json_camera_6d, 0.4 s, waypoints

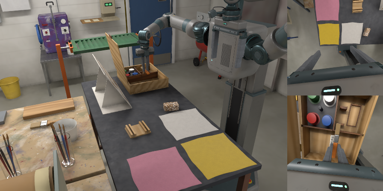R 15 -195 1783, 4 88 47, 94 -20 29, 19. L 344 -151 999, 4 88 47, -45 -41 80, 128. Base. Camera 791, -4 -88 -47
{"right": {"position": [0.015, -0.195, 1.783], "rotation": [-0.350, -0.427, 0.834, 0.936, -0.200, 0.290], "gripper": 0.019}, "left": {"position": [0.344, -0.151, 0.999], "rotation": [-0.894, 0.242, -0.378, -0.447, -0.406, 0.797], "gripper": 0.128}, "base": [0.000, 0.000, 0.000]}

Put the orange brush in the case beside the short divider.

{"right": {"position": [-0.013, -0.239, 1.898], "rotation": [-0.349, -0.432, 0.832, 0.936, -0.197, 0.290], "gripper": 0.000}, "left": {"position": [0.344, -0.151, 0.999], "rotation": [-0.894, 0.242, -0.378, -0.447, -0.406, 0.797], "gripper": 0.128}, "base": [0.000, 0.000, 0.000]}
